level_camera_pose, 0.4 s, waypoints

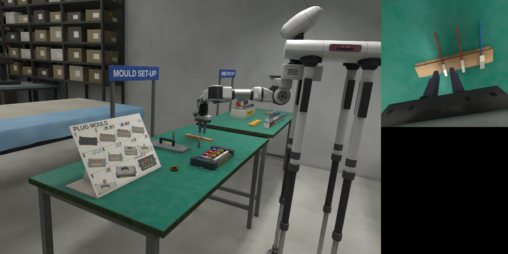R 110 463 1927, 0 100 0, -85 1 52, 26. Base. Camera 523, 1 22 98, 100 -6 0
R528616732500600500415501552026 B500500500

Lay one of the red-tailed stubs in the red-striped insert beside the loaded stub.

R527623731500600500414500551026
